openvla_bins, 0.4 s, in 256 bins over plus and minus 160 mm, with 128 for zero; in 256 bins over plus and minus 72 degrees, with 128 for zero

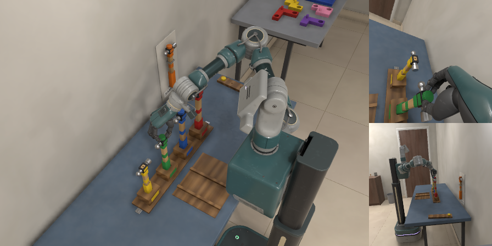R -85 51 1354, 0 67 74, -92 29 -27, 20, tips 16 30 123, 24 64 125, 6 66 125, -10 40 66, -21 39 59. Base. Camera 1304, -4 -67 -74

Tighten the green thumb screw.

128 129 128 129 142 143 6 130 137 123 127 122 125 128 122 125 128 128 126 129 129 126 128 128 128
